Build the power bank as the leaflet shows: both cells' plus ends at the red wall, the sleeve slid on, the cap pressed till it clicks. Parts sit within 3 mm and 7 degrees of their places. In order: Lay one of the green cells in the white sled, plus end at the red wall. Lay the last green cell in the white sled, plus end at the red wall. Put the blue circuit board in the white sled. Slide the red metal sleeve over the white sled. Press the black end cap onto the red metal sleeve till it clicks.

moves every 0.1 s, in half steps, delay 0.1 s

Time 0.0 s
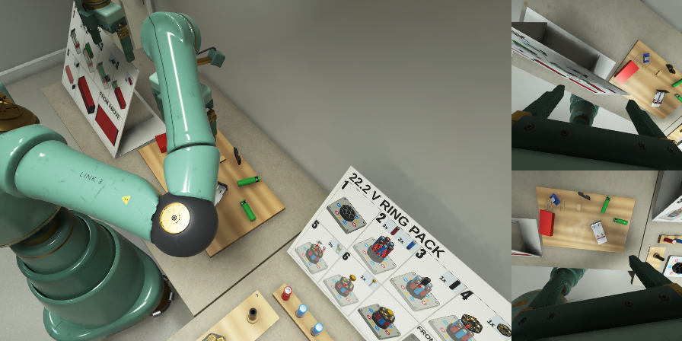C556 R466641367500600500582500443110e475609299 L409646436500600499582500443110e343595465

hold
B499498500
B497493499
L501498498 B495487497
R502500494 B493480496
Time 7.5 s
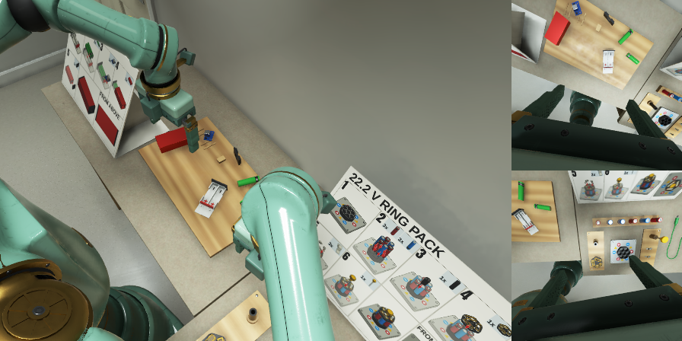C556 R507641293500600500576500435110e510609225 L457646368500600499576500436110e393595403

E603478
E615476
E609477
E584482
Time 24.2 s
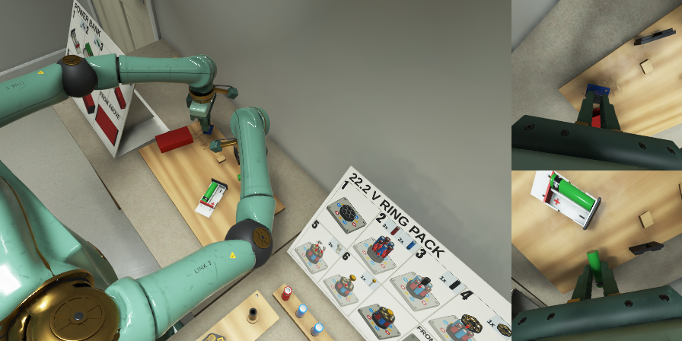C556 R500708383500600500470500595017e498656311 L465706427500600499481499402013e397639404

R495494496501510502500
R491488494501524504500
R485478489500544510500
R479470485499564516500
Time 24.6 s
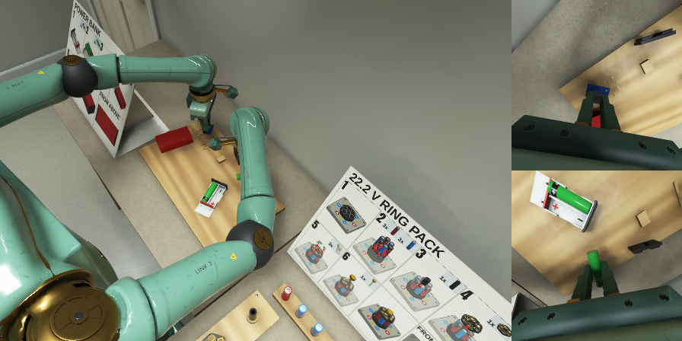C556 R498706382496600501489499599017e499656310 L465706427500600499481499402013e397639404

R476466483494576519500
R472464481492582523500
R472468481489584523500
R472474481486584522500
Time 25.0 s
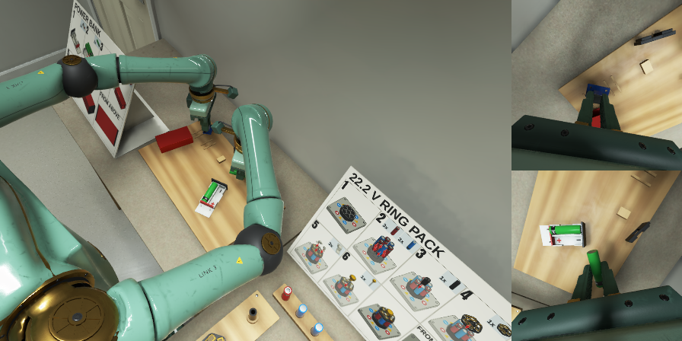C556 R492698379482598503547506588017e504652306 L465706427500600499481499402013e397639404

R472486481482584523500
R472496481480582524500
R472508481478582524500
R472516481474582526500
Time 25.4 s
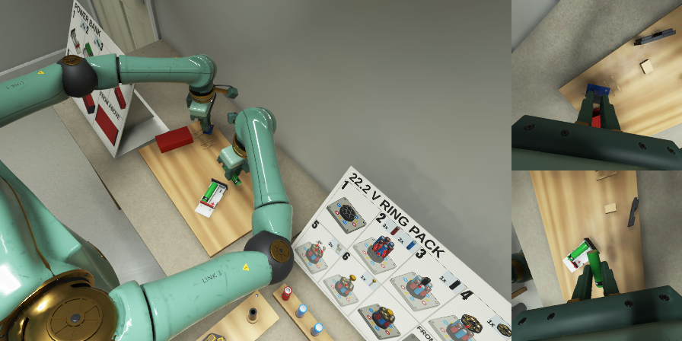C556 R486698375468595505587528541017e508651301 L465706427500600499481499402013e397639404

R472526481471580525500
R470532482469576525500
R473532483468570523500
R477528485470562519500
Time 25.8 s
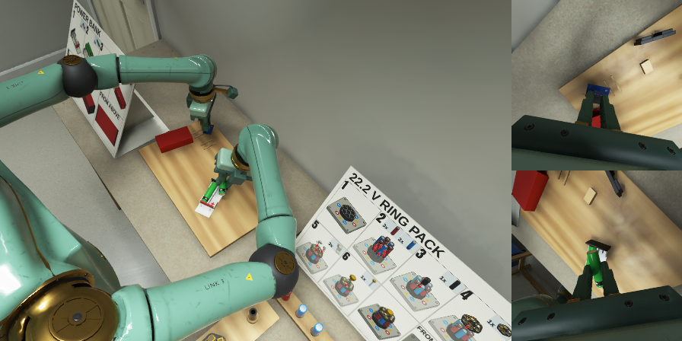C556 R480703372455589506588545487017e509654296 L465706427500600499481499402013e397639404

R483522487476546515500
R490512493487528509500
R495504496494512505500
hold
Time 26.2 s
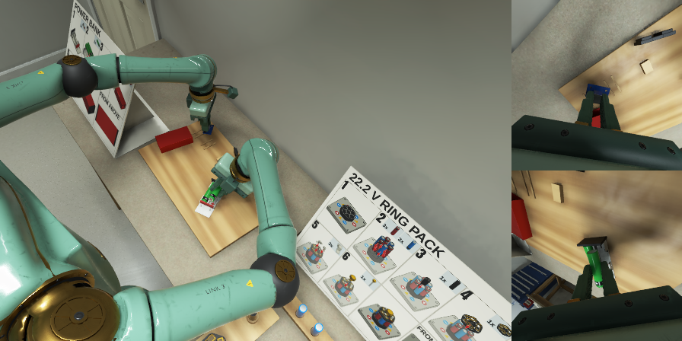C556 R477707370448585508574549454017e509656294 L465706427500600499481499402013e397639404

R500500500500500500500
hold
hold
R498500501502500499500
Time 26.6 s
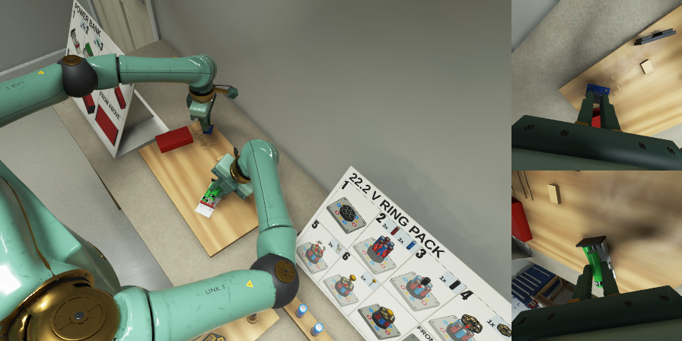C556 R477708370448585508574549454017e509656294 L465706427500600499481499402013e397639404

R497504502
R497508502
R497510502502502499500
R498510501
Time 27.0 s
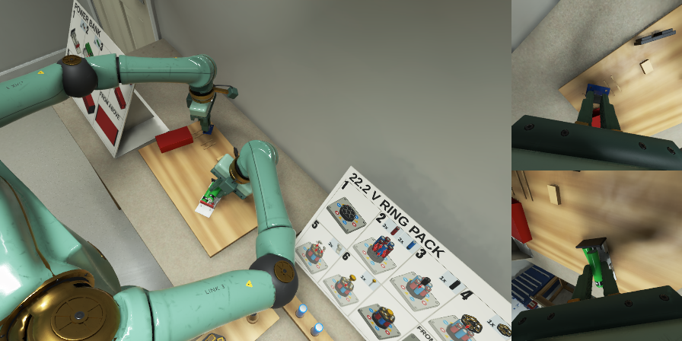C556 R477710371449585509574549454017e508657294 L465706427500600499481499402013e397639404

R500512500
R501510502
R501508504506500498500
R500510503517500493500
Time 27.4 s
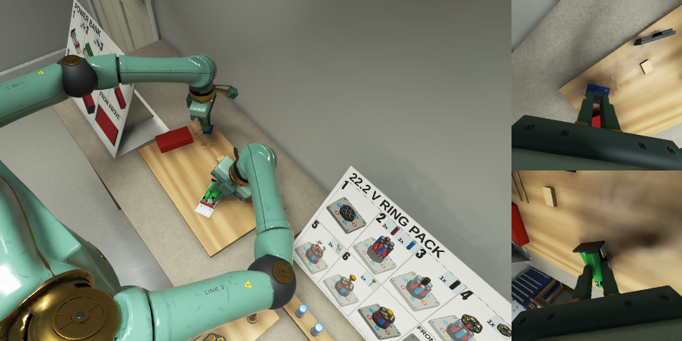C556 R477712371449585510574549454017e508658294 L465706427500600499481499402013e397639404

R500510500525500490500 L499498498
R499508498523500491500
R499504498515500494514
R499502498506500498506
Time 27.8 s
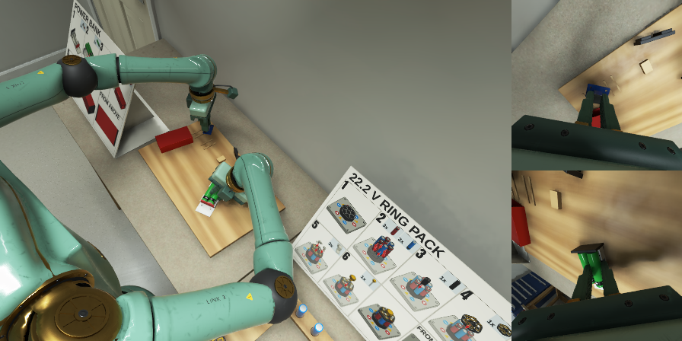C556 R477714371455587523578550462018e509661287 L465706426500600499481499402013e397639404

hold
R500500500500500500500
hold
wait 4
R503490498
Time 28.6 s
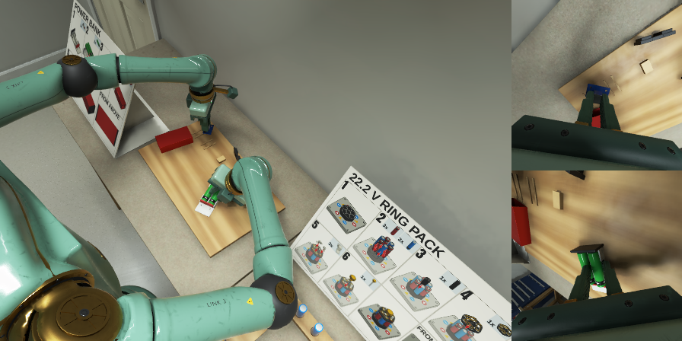C556 R477714371456586524578550462023e509662287 L465706426500600499481499402013e397639404

R508480494 L500498497500498500500
R513464493500498497500 L501498484500492500500
R516454496501494494500 L501496464502482499500
R524462502502484486500 L503492436502466499500e483484514
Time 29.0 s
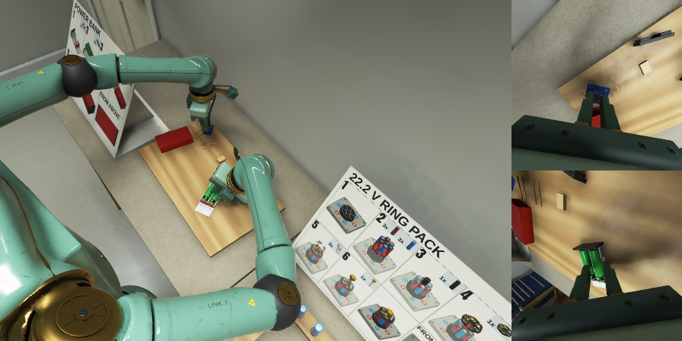C556 R479709370457587524579549464023e511658286 L466706424500600499486499401013e396639405

R533474508502474476500 L506492409500450500500e491478509
R545486512501462467500 L508492391500440500500
R558496515500452463500 L507492379499434498500
R562498517498448460500 L506496375499432498500
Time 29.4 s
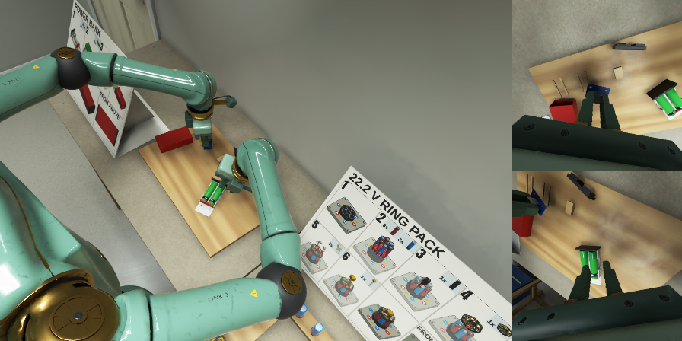C556 R488704372470594516593533484023e511652293 L466704404501600501525501403013e395634406

R562498517495446459500 L509498375499432498500
R556498516493450463500 L509498375499434498500
R548500512491456470500 L508496378499434498500
R536498509492468479500 L507498389500440500500
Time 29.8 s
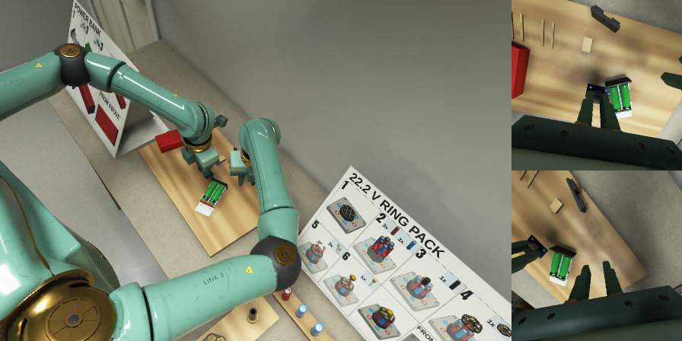C556 R501704375492600504597507522023e508647303 L467704377501600502570501428013e403629401

R521500505496482488500 L505500408500450500500
R510500503498492494500 L503508439499468498500
R503498500 L502518469499482498500
L501524487
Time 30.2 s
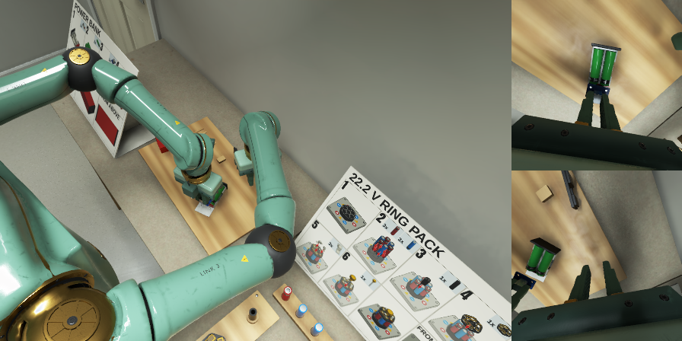C556 R505704376500600500594501534023e507647305 L468706360500600502589501454013e409627395

L499522496
L499514498
hold
hold
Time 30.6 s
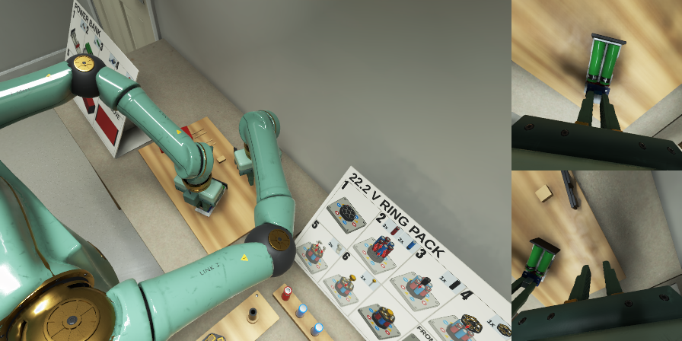C556 R505704376500600500594500534023e507647305 L468710359500600502590501456013e409630394

hold
L497500500
L496502501502498499500
L494506499
L496508498
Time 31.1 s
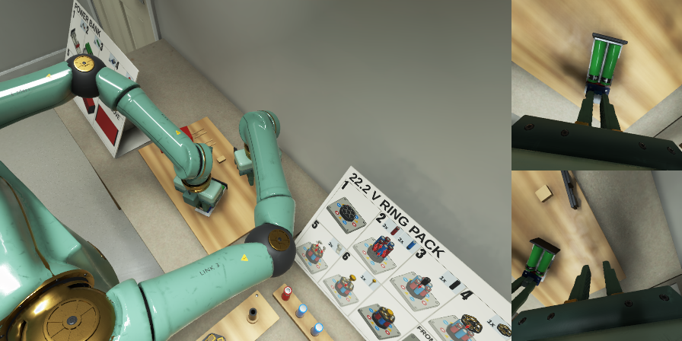C556 R505704376500600500594500534023e507647305 L467710359501600502590500456013e409630394

L499512498
L500512500
L500510500
L499508498500500500514
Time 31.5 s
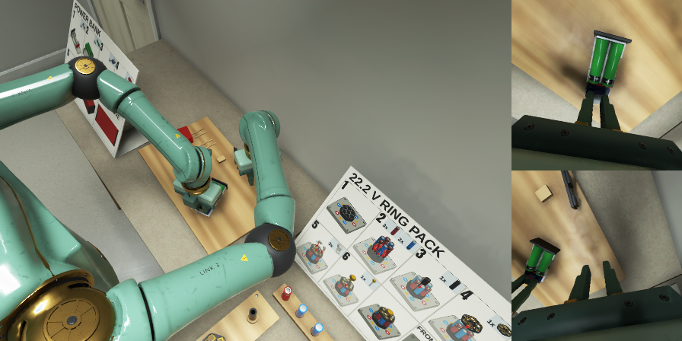C556 R505704376500600500594500534023e507647305 L467713359501600502590500456013e409632394

L499504498500500500510
hold
hold
hold
hold
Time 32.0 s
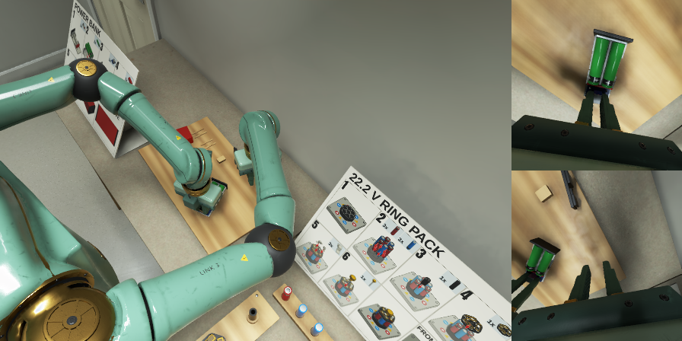C556 R505704376500600500594500534023e507647305 L467714359501600502590500456013e409632394

hold
hold
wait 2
R496500501502490499540 L498488501
R491502501500476500540 L498476501500500500540
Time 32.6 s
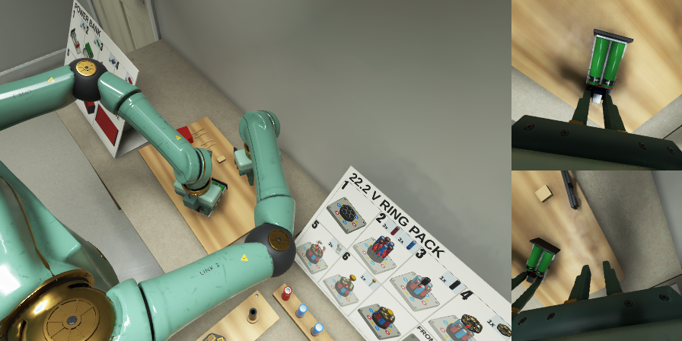C556 R505704376500600500594500535028e507647305 L467713359501600502590500456023e409631394

R482502503498458501522 L496468505500502500540
R474502504500440500500 L493464517500504503540
R469502505500426500500 L482474543496512508510
R467504506498418501500 L471490570492522513500
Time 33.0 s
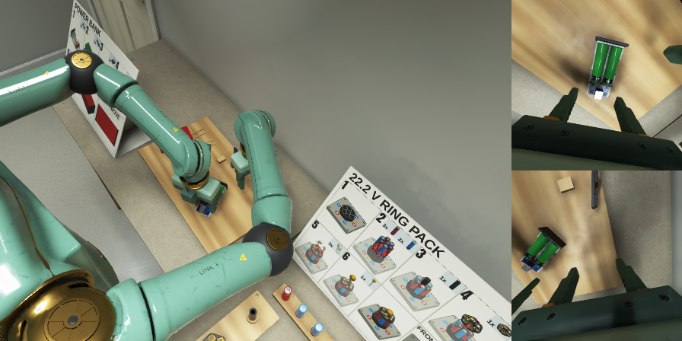C556 R501704377500600500575500566066e505649306 L466707362499600502589501454066e406627398

R466504507498416501500 L462500594489528515500
R467504506498416501500 L457500608488532518500
R467504506498414501500e481520511 L455500612487534519500
R467504506498414501500 L455500612484534519500
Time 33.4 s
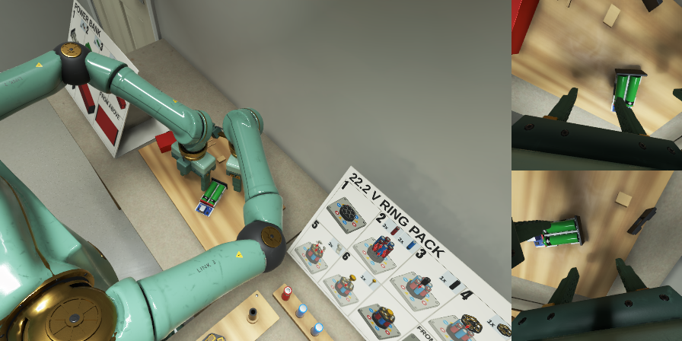C556 R494706379499600498519502598066e502652309 L458706383487599495576507435066e397631405

R467504506500416503500 L453500613483534517500
R466504505500416503500 L452500611482534516500
R466504505500416503500 L457498605483530514500
R467504506500416503500 L462500591485526513500
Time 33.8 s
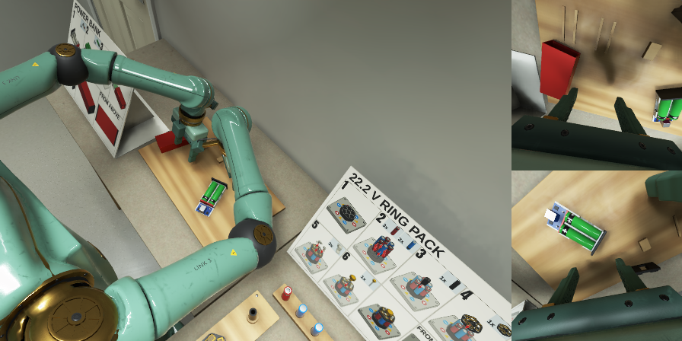C556 R487707381498600497455502590066e498655312 L449706408473595486556504417066e394635407

R469504505500422503500 L474500566490520510500
R474502504500434503500 L482500540495514506500
R481500504501452502500 L491498519498506504500
R488500501501470502500
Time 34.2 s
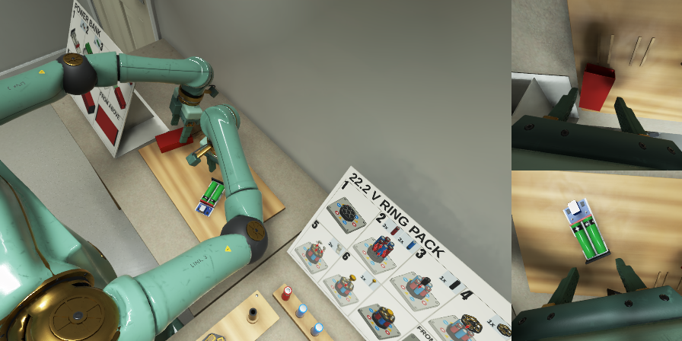C556 R480708382498600496415500553066e495657314 L444706422465592483544500410066e398638403

R494500499500486500500
hold
hold
R502508499 L503508498
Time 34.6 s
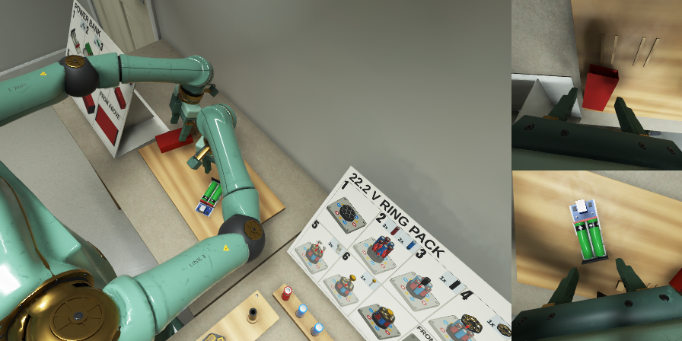C556 R479708382498600496410500544066e494657314 L444706422465592483544500410066e398638403

R503518498 L505518496
R500528497 L503526498
R500530500 L500530500
R500526500 L497526500
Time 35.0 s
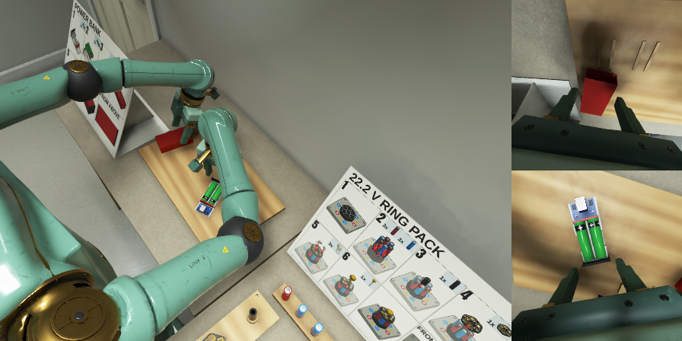C556 R480713382498600496411500545066e493660314 L445711421465592483544500410066e401642400

R499520498 L500518500
L502510499
hold
hold
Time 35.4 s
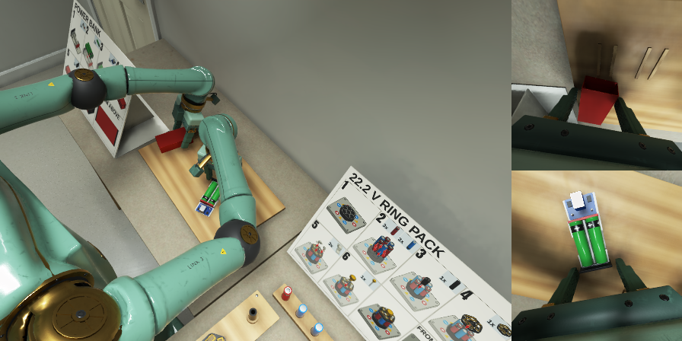C556 R480716382498600496411500545066e492661314 L445715421465592483544500410066e402643398

R500500500501498502469 L498498501500500500469
R500500500
R499500498500500500500
hold
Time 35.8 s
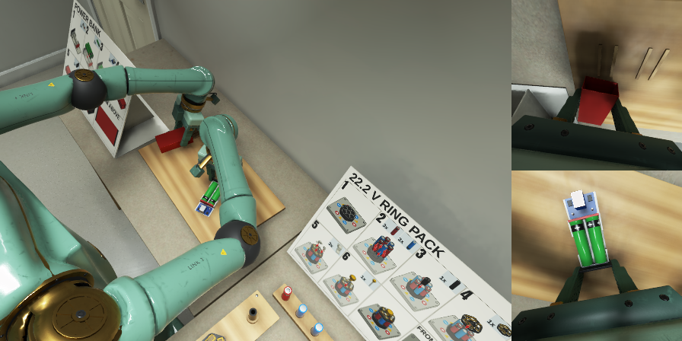C556 R480716382497600496410499544050e492662313 L444714422465592483544500410050e402643398

hold
hold
R500494500 L500490497
R500490500 L499480498
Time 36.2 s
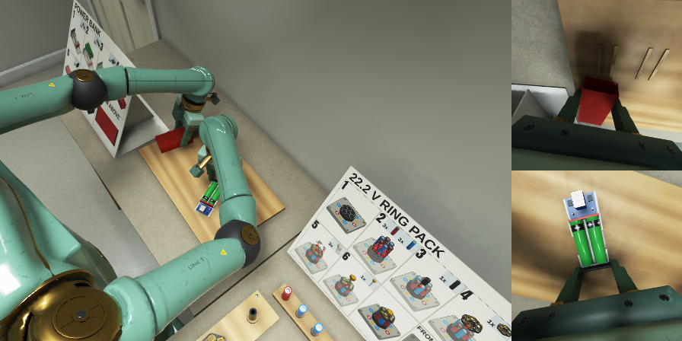C556 R480716382497600496410500544050e492661313 L445714421465592483544500410050e402643399

R499486498 L498476501
R499486498 L499476498
L500484497
hold
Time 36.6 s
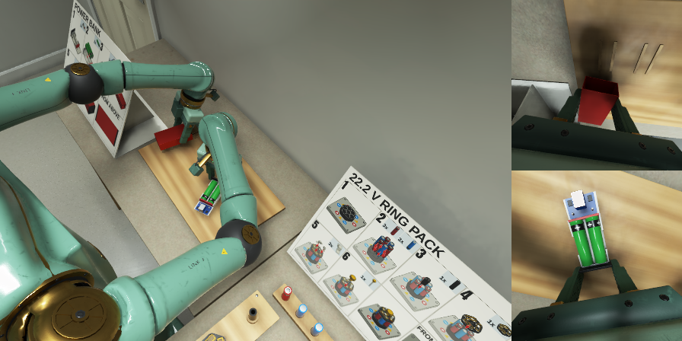C556 R480714382498600496410500544050e493660313 L445709422465592483544500410050e400640401

hold
hold
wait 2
R499492498
R499488498500502500500
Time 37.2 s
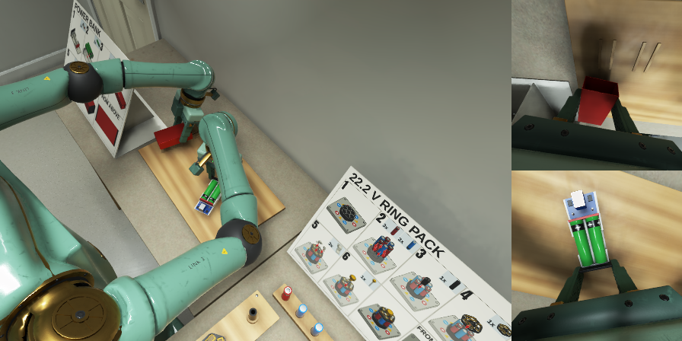C556 R480713382498600496410500544050e493660314 L445710421465592483544500410050e400640401

R502492496500508500500
R503496490500514500500
R506498484500528500500
R508500477500542500500 L502498499500498500500
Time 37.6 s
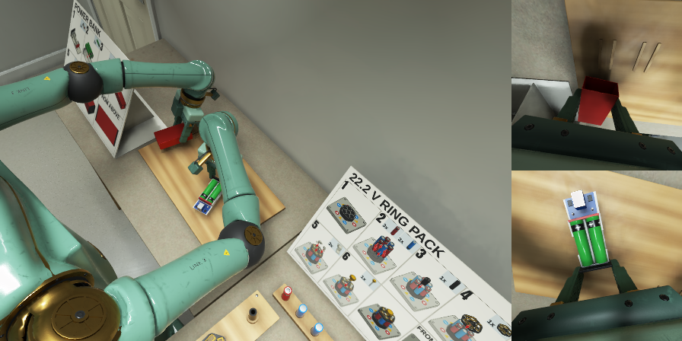C556 R481712380498600497416500555050e495660312 L445710422465592483544500410050e400640401

R512500469500554500500 L508496497503492498500
R516500464500562500500 L515492494505482496500
R516498464501566502500 L529486489508464494500
R515498462501568502500 L543484481511448492500
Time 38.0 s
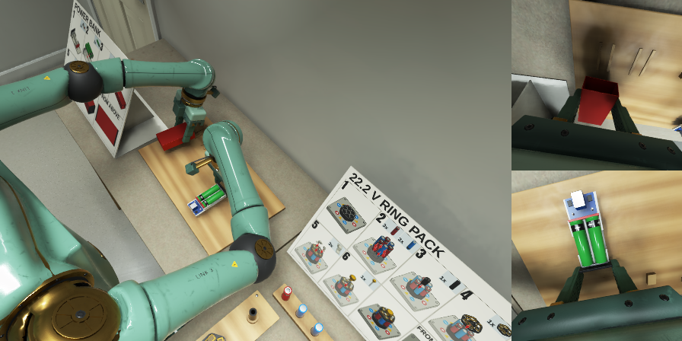C556 R484713373497600499449499586050e501660304 L448708420470593481558502418050e401639401

R516500461500570500500e524504461 L550482474511438492500e496476505
R515500462500568503500 L548482468510430490500
R515500462500568503500 L542486462507426490500
R516498464500568503500 L536492457503426490500
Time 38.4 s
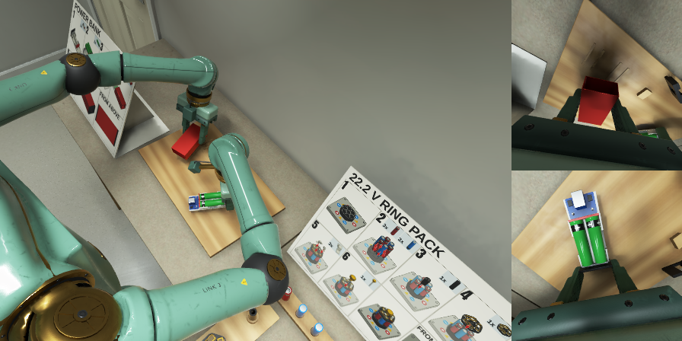C556 R487713365497600501500499600050e506660295 L459705413487596477591502458050e399635404

R518498463500570503500 L529498452499426491500
R516498461500570503500 L525504445494426492500
R515500462501568504500 L517512441491426494500e462488522
R516500464501566504500 L510518436488426494500
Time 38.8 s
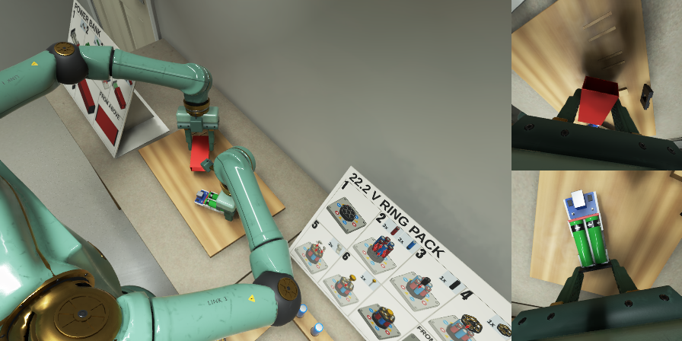C556 R491713357496600504551499586050e511659285 L464706402506596472599498514050e392632409

R512498469501556504500 L503520436486434495500
R510498476500546503500 L497520441485444496500
R507500483500532503500 L496516456488458497500
R505500489500518503500 L495510472492474499500
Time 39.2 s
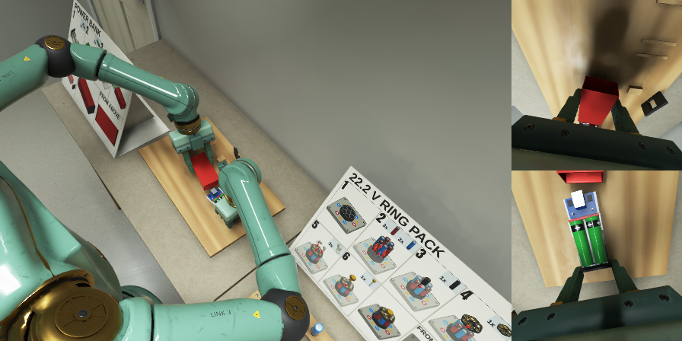C556 R493713351496600505578500563050e513657279 L464711390521593469584499555050e386632412

R501498494501508502500 L497504485
L499498496499498498500
hold
hold
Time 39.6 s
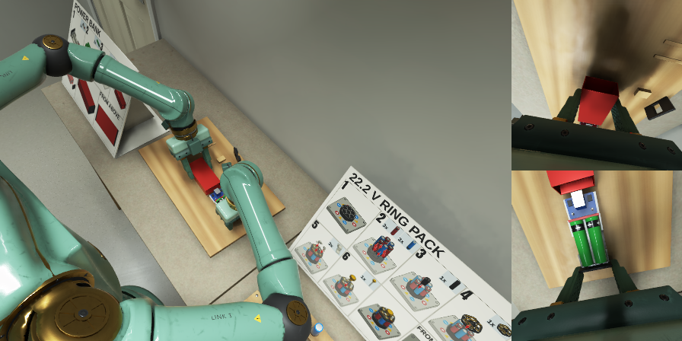C556 R493713350496600506580500560050e513657278 L464711388523592468581500559050e385632413

L504498495
L509496491501500502500
L507496490
L507498490
